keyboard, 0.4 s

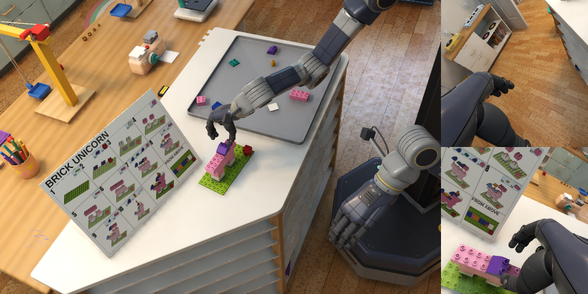R -133 1007 841, -11 98 -16, -80 0 60, 42, tips 14 18 124, 24 76 126, 7 75 125, -10 41 64, -22 39 57. L 181 903 474, 0 100 0, 87 0 50, 96, tips 15 12 123, 21 -106 124, 4 -106 125, -13 -107 122, -28 -104 102. Base. Camera 1139, -11 78 62, 99 14 0

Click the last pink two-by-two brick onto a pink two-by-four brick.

R> a26 r1 w84 e14 x8 thumb 1 6 0 index 0 -4 0 middle 0 -3 0 ring 0 0 1 little 1 0 1
